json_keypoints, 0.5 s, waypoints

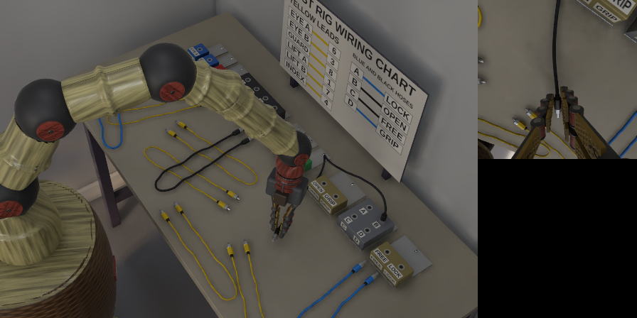R 630 49 57, -9 -10 -99, 83 -56 -1, 13. Base. Camera 354 -866 1502, 11 62 -78, 99 -17 1
{"arm": {"points": [640.3, 61.1, 175.8, 616.4, 58.0, 57.2, 643.4, 39.6, 56.7]}, "base": [0.0, 0.0, 0.000]}

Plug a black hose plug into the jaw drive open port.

{"arm": {"points": [700.6, 24.1, 219.2, 670.2, 81.5, 117.7, 684.4, 69.9, 109.0]}, "base": [0.1, 0.0, 0.000]}
